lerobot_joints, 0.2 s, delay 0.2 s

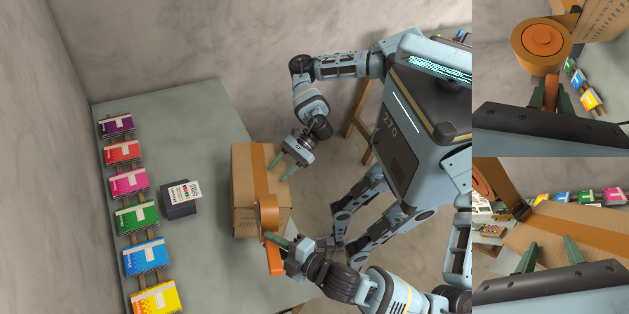R joints 80 29 -86 120 15 -67 71, 487 10 238, 76 43 -50, 49 -87 0, 50. L joints 55 57 -34 94 109 -41 -149, 591 287 333, 63 -72 -28, 5 40 -92, 23. Torso joints 502. Base. Camera 769 657 1211, -13 -60 -79, -99 17 3
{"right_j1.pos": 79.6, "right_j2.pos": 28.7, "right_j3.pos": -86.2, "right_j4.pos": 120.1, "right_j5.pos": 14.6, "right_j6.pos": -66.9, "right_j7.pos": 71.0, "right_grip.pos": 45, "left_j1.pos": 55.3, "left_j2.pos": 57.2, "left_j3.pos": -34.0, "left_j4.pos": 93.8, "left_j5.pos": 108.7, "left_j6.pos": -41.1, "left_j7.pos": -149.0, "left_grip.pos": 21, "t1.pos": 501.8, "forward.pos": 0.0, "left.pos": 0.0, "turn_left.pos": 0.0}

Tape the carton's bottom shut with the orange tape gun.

{"right_j1.pos": 79.7, "right_j2.pos": 28.6, "right_j3.pos": -86.4, "right_j4.pos": 119.9, "right_j5.pos": 14.9, "right_j6.pos": -67.1, "right_j7.pos": 70.7, "right_grip.pos": 45, "left_j1.pos": 55.0, "left_j2.pos": 57.2, "left_j3.pos": -34.1, "left_j4.pos": 93.1, "left_j5.pos": 108.2, "left_j6.pos": -42.3, "left_j7.pos": -150.5, "left_grip.pos": 0, "t1.pos": 501.5, "forward.pos": 0.0, "left.pos": 0.1, "turn_left.pos": 0.0}
